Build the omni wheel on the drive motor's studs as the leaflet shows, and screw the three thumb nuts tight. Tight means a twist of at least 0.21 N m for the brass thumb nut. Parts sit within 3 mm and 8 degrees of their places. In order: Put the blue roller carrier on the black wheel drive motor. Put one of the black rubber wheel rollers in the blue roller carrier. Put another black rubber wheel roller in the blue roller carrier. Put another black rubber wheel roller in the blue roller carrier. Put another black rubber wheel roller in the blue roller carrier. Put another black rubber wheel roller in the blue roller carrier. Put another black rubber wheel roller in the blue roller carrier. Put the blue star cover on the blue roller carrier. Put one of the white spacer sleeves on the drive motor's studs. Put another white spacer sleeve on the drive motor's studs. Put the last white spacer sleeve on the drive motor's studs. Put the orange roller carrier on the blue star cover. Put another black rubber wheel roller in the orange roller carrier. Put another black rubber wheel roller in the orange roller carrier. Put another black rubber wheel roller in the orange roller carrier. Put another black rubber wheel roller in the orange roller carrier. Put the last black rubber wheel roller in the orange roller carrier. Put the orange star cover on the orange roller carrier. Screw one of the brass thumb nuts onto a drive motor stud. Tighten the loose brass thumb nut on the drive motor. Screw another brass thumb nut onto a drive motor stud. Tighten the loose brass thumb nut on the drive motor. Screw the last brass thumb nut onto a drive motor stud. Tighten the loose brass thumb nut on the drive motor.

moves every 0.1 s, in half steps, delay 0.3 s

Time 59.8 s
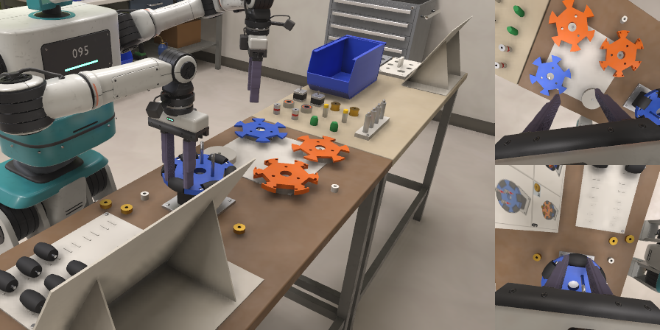C530 R472643479500600500416500554045e417579429 L514623570500600500506500400087e478572634

R498468496
R485452485e484470489
R460450463
R440458443 L502506504
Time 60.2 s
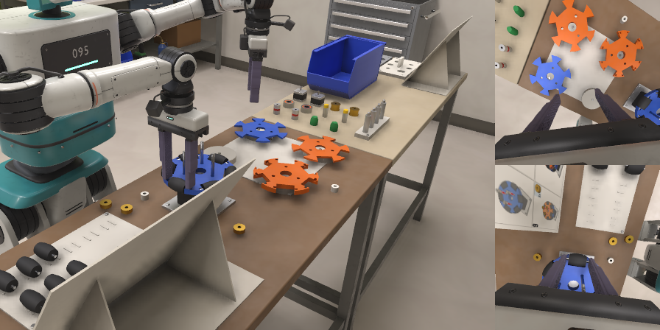C530 R472641479500600500416500554055e417579429 L514623570500600500506500400087e478572634

R427470433 L506518508
R421480430 L512538517
R421482428 L517560530
R422482425499502503500 L520572537
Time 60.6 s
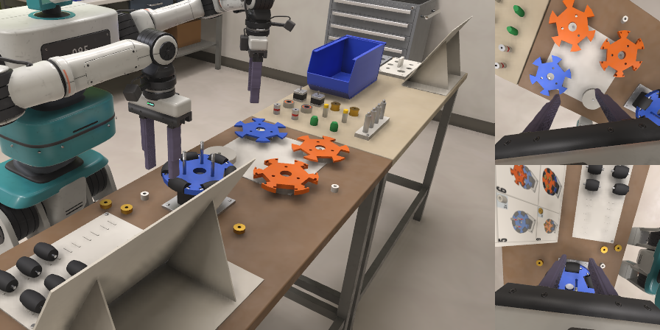C530 R462631469501600500416501554055e408573422 L514624571500600500506500400087e478572634

R420482426 L523576538
R420482426 L523576538
R420482426e398504477 L523576538
R431484436501500502500e411504486 L521564532
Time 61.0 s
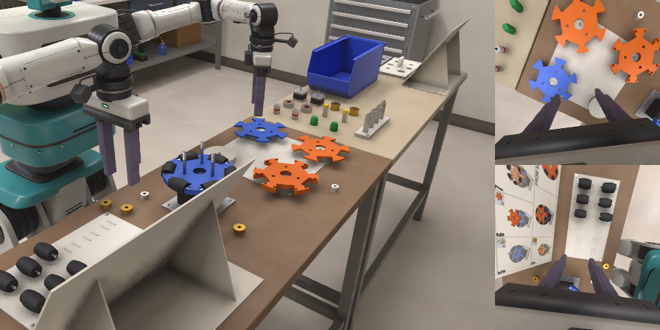C530 R445627453501600500416501555055e388574410 L518637577499600500506500400087e476577638

R449490452e436506493 L514544522
R470494472 L508526514
R488498488
hold
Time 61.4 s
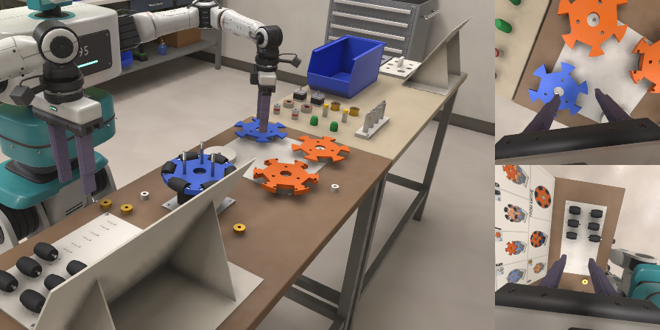C530 R429623439501600500416501555055e366575404 L523652585499600500506500400087e473582641

hold
hold
L500512500
L500526500
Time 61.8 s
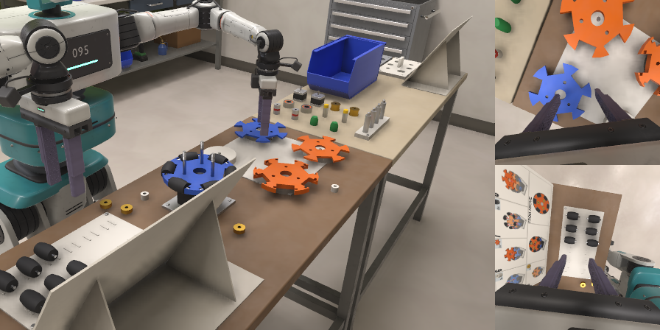C530 R426623436500600500416500555055e361576404 L523655586500600500506500400087e473583642

L500532500
L500530500
L500518500
hold
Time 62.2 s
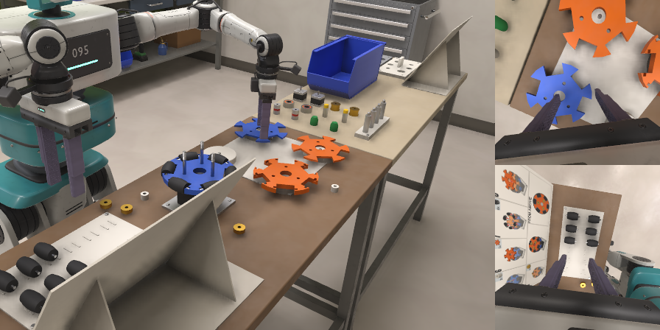C530 R426623436500600500416500555055e361576404 L523658586500600500506500400087e473583641

hold
L500500500500500500480
hold
hold
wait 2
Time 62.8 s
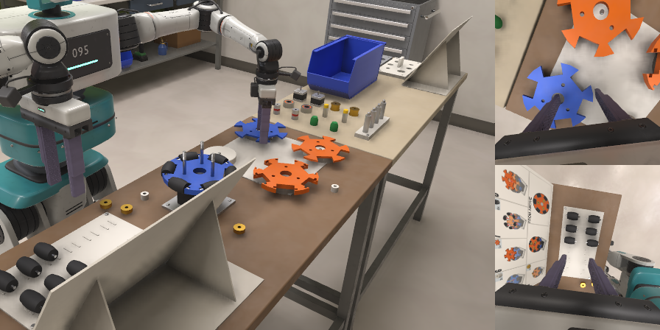C530 R426623436500600500416500555055e361576404 L523661586500600500506500400087e473584641

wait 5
L499482498
L497462493
L488448468
L477440442502502499500e520474476
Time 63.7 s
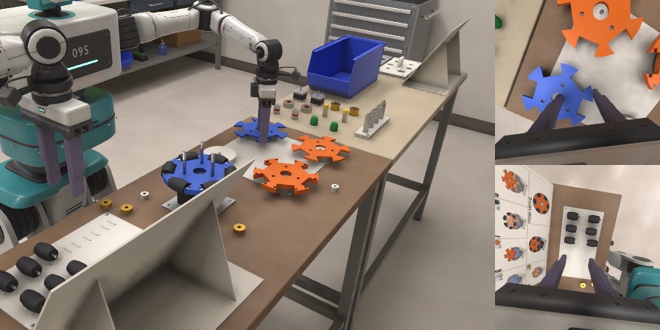C530 R426623436500600500416500555055e361576404 L523661586500600500506500400075e473584641

L472446425502504499500
L468454416
L464460413501502502500
L464460413500504500500
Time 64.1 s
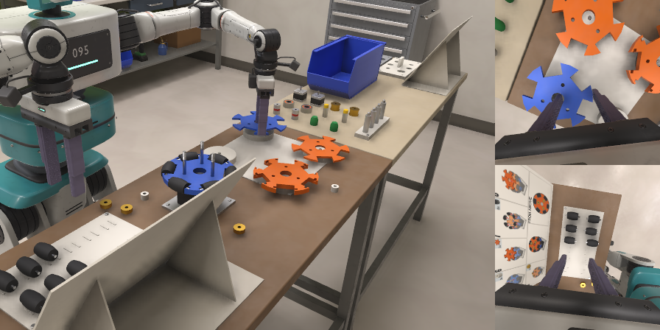C530 R426623436500600500416500555055e362576404 L521651579500600500506500400075e475581639

L464460413
L467458414500502500500e528462440
L467458414500504500500e527462432
L466460412e522466431
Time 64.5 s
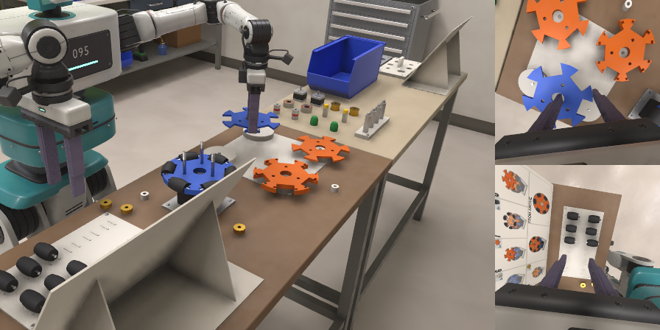C530 R426623436500600500416500555055e362576404 L513642560500600500504500400075e483575628

L464460413498502501500e518466427
L465460415498504501500e515468424
L465460415500504500500e510468422
L465462415e506472419
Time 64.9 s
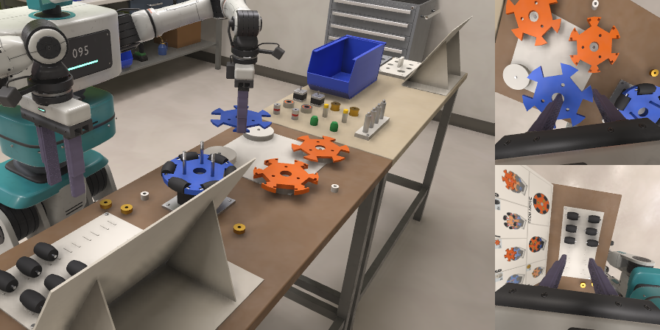C530 R426623436500600500416500555055e362576404 L505633540500600501502501400075e489567613

L469464420500502500500e501474423
L472472425500504500500e497478427
L468484420e493484424
L464496413499502498500e491490414
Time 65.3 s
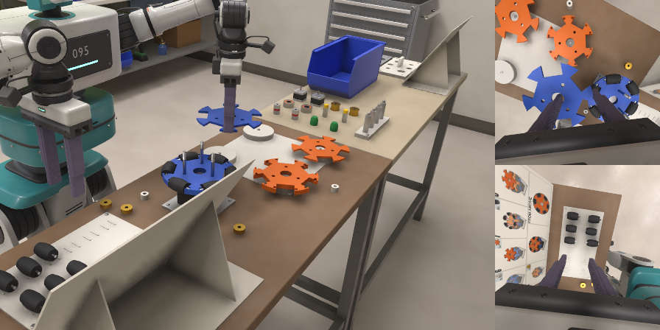C530 R426623436500600500416500555055e362576404 L497624521500600500500500400075e491560596

L464500407500504500500e487494410
L464500407e481498410
L466506417498502501500e479502422
L473514433497502499500
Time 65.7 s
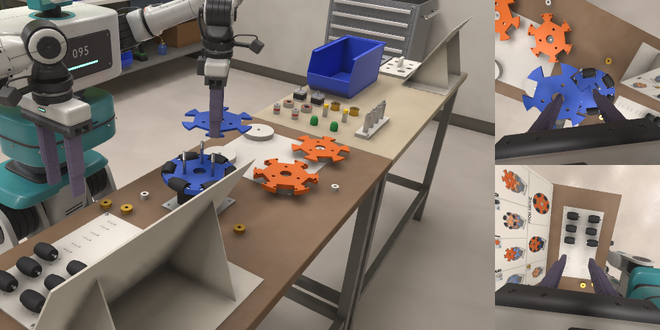C530 R426623436500600500416500555055e362576404 L490621503500600501498501400075e490556578

L485524461499502498500
L495530485
L499520498
hold
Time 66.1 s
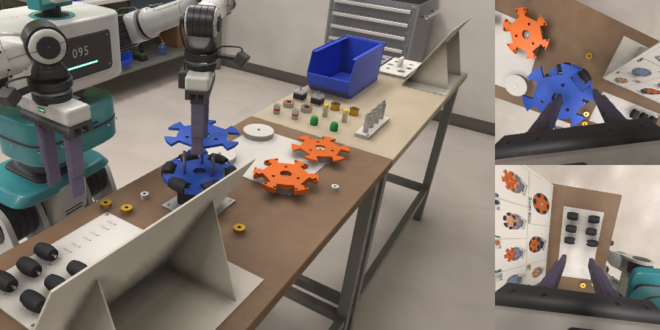C530 R426623436500600500416500555055e362576404 L483622484500600500496500400075e486557559

L501498502
hold
hold
L500504500
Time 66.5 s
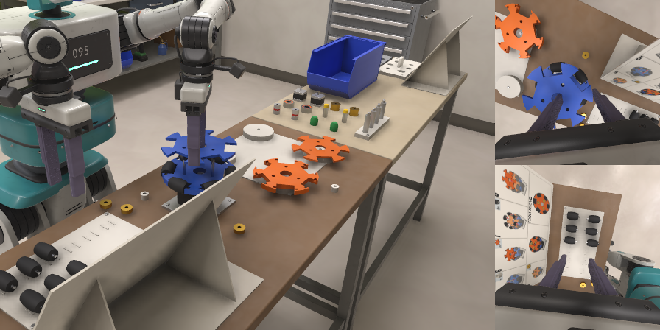C530 R426623436500600500416500555055e362576404 L482627482500600500495500400075e486559558

L500510500
L500520500
L500526500
L500526500
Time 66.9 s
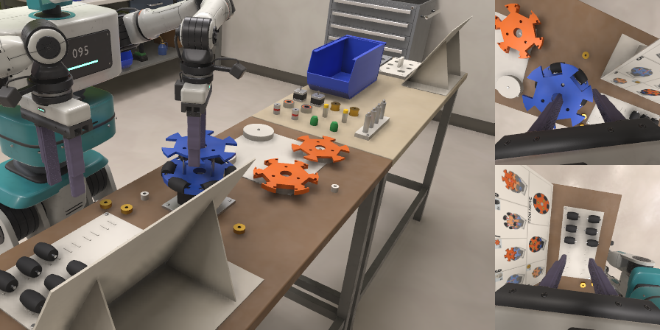C530 R426623436500600500416500555055e362576404 L482627482500600500495500400075e486559557

L498520501
L498510501
hold
L500504500
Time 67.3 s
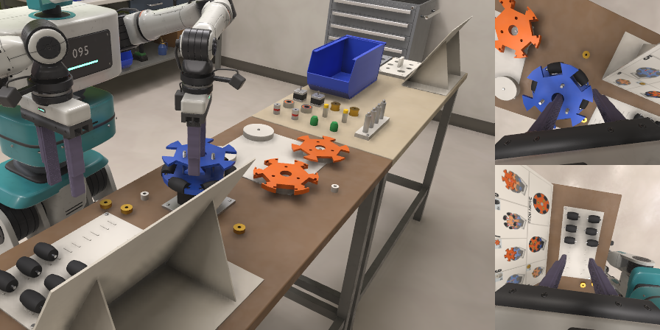C530 R426623436500600500416500555055e362576404 L482633482500600500495500400075e487561557

hold
L501500502
L500514500
L500532500502500499500
L500538500501502497500
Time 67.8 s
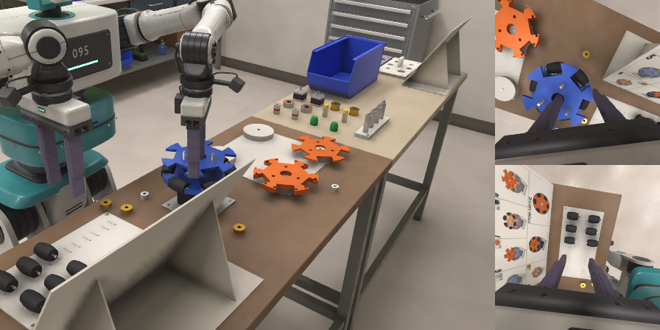C530 R426623436500600500416500555055e362576404 L482634482500600500495500400075e487562557

L500532500
L501518502
hold
hold
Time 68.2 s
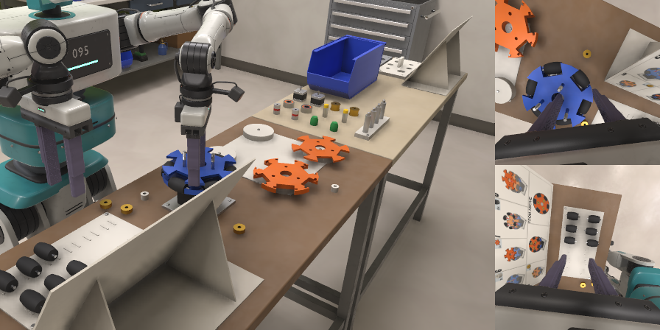C530 R426623436500600500416500555055e362576404 L482640482501600500495500400075e488565557

hold
L498502501500500500512
hold
hold
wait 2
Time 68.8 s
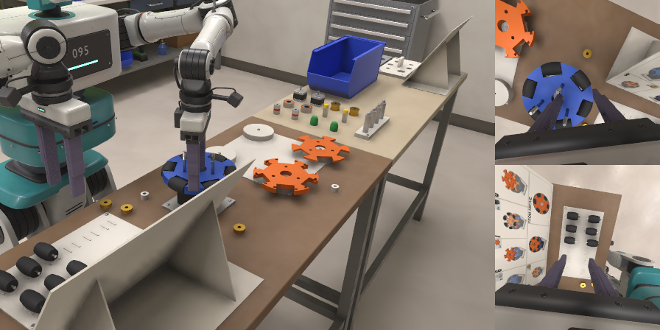C530 R426623436500600500416500555055e362576404 L482642482501600500495500400075e488566557

L501502508
L501492506
L499476503
L495454509500502500494
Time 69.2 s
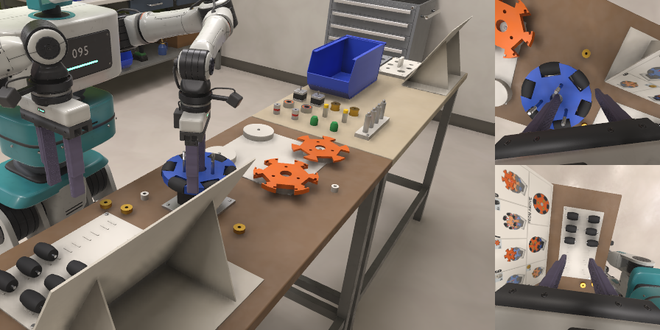C530 R426623436500600500416500555055e361576404 L482643482501600500494500400087e488566557

L486430523500504500500
L478430540500508500483e496456537
L471450554503512501500
L465472565503514501487
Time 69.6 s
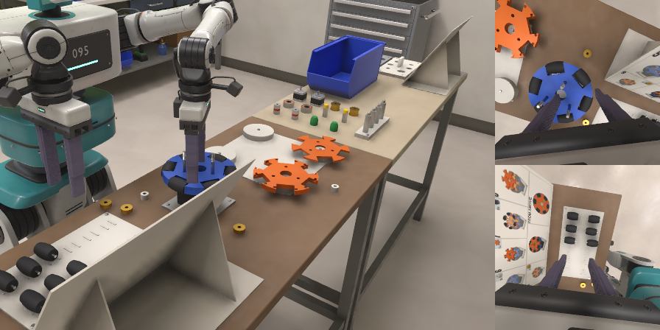C530 R426623436500600500416500555055e362576404 L481635484501600500493500400087e488563558

L461490571501514502500
L460506570501514502491
L465526565501512502500
L466540563501512502488
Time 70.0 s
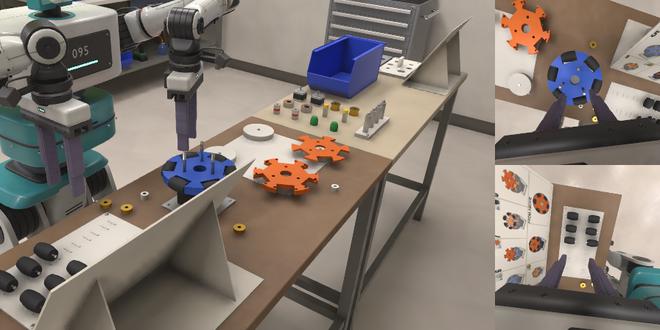C530 R426623436500600500416500555055e361576404 L474625497502600500484500401057e488556569

L464550563502514504500e509516542
L468558557503512503496
L478562540503508501500
L488558523500504500500
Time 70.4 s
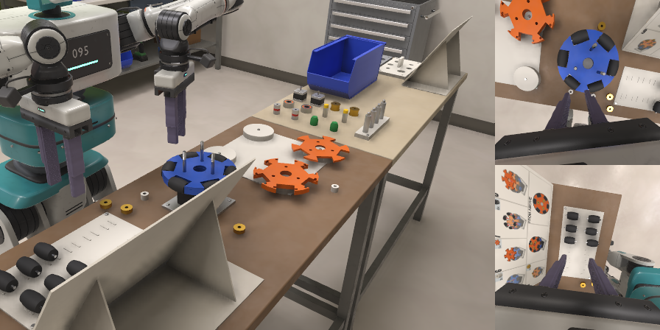C530 R426623436500600500416500555055e361576404 L466632511501600499474499403036e491558581

L495546509
L499530503
hold
L500502500
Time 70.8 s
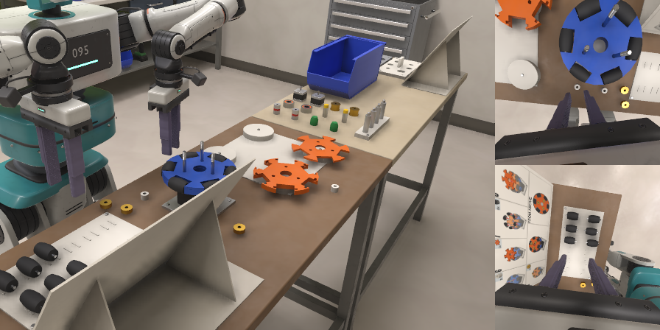C530 R426623436500600500416500555055e361576404 L462645519500600500469500405032e493563586

L500500500
hold
L500508500
L500520500
L502528499
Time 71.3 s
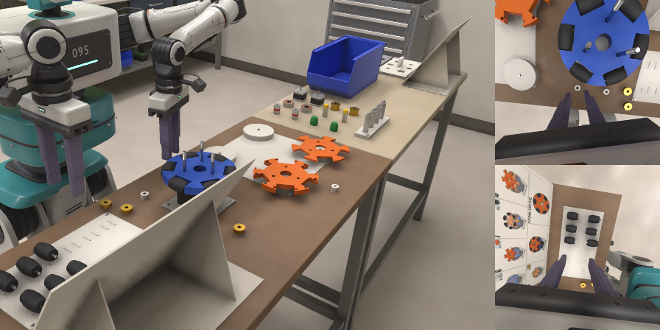C530 R426623436500600500416500555055e361576404 L462647519500600500469500405032e494565586

L502534499
L500538500e503514492
L500538500e503512492
L500536500e503516492
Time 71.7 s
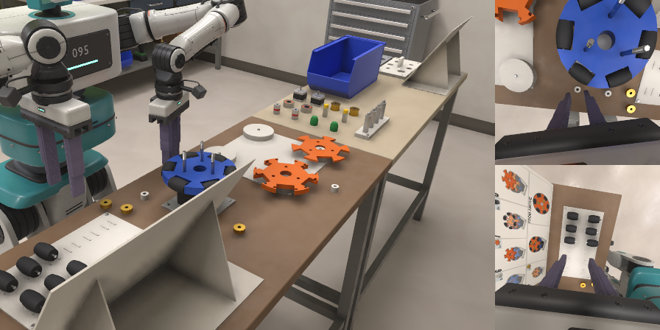C530 R426623436500600500416500555055e361576404 L462652519500600500469500405032e494567585

L500536500e503518492
L500536500
L500532500
L500522500
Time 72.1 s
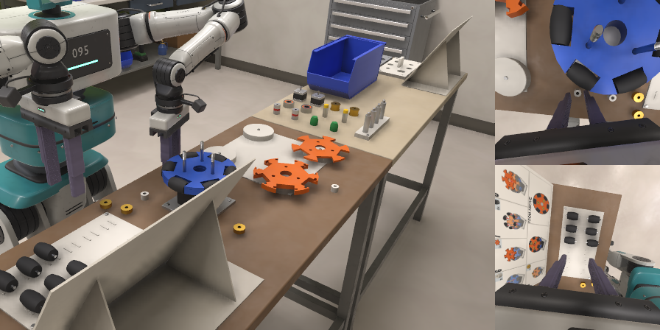C530 R426623436500600500416500555055e361576404 L462661519500600500469500405032e495570583

L500510500
hold
hold
L500500500500500500480
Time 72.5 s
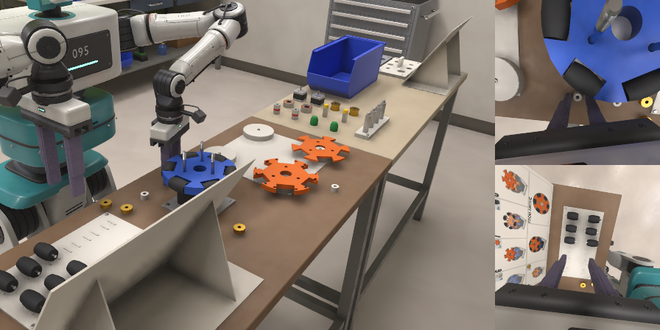C530 R426623436500600500416500555055e362576404 L462667519500600500469500405032e496574582

hold
hold
hold
hold
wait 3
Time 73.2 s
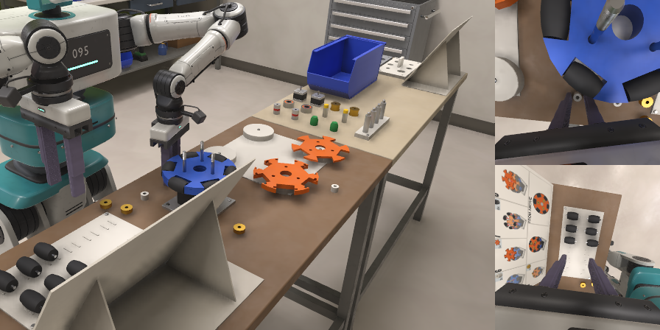C530 R426623436500600500416500555055e362576404 L462667519500600500469500405019e496574582

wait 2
L500484500
L500470500
L498458501
L500450500
L500446500
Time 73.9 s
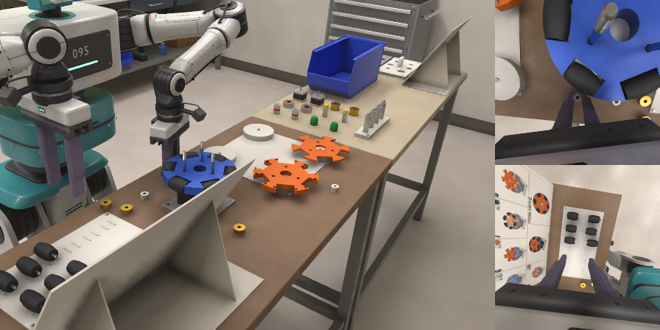C530 R426623436500600500416500555055e362576404 L462664519500600500469500405019e496574582

L500446500
L500456500
L502464499e493478505
L502466499e493478505
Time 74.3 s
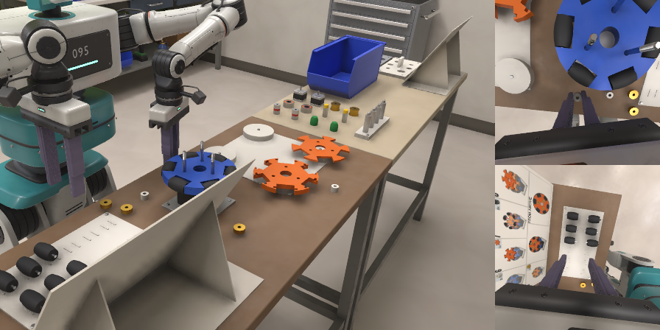C530 R426623436500600500416500555055e362576404 L462653519500600500469500405019e495568585

L500464500e493480505
L503458492
L507454482
L517458460
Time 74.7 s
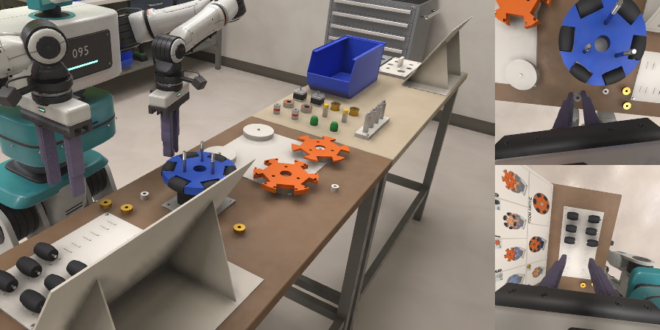C530 R426623436500600500416500555055e362576404 L462645519500600500469500405019e493563586

L525460437
L531458426
L532458423
L531466426e484488439
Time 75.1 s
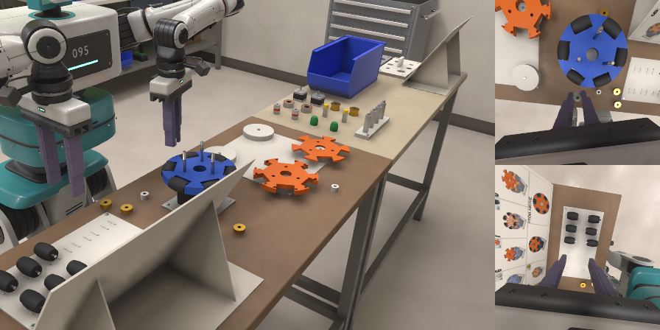C530 R426623436500600500416500555055e362576404 L465635513500600500469500405019e492560584

L529476431e484492444
L522490449e489498459
L512504473
L504506489
